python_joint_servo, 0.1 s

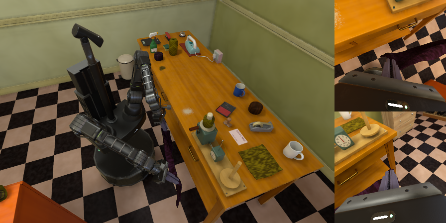R joints -2 25 6 90 -7 25 -25, 705 -120 831, 63 32 -71, 48 -88 3, 4. L joints -35 -3 -5 124 -36 58 68, 430 121 827, 34 6 -94, 36 -93 7, 5. Torso joints 311. Camera 908 -446 1823, -42 52 -74, 78 63 0
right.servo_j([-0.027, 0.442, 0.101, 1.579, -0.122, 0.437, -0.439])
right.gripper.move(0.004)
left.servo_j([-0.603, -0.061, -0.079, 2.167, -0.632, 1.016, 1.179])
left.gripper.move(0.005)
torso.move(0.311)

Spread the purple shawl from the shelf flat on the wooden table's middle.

right.servo_j([-0.025, 0.445, 0.101, 1.592, -0.127, 0.420, -0.433])
right.gripper.move(0.000)
left.servo_j([-0.597, -0.059, -0.080, 2.182, -0.637, 0.998, 1.183])
left.gripper.move(0.000)
torso.move(0.336)
